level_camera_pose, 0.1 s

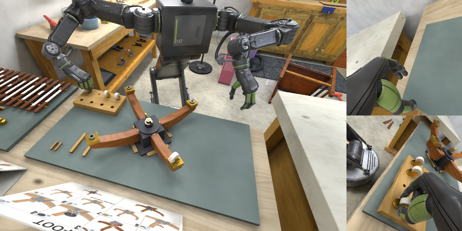R -423 560 711, 1 100 1, 97 -1 -24, 6, tips 15 32 124, 16 62 126, 6 43 71, -10 40 63, -21 39 57. L 311 442 529, 0 100 0, -51 0 86, 56, tips 15 -12 125, 24 -82 125, 7 -83 125, -10 -40 66, -21 -39 59. Base. Camera 1385, 5 72 69, 100 -7 0
R394640428501600501597499476006t500500500i500500500m500500500r500500500l500500500 L578610382500600500449500586056t500500500i500500500m500500500r500500500l500500500 B500500500

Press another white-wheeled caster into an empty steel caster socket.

R394635428501600501597500476000t502521493i503480492m500500497r500500498l501501497 Li500499500l500500499
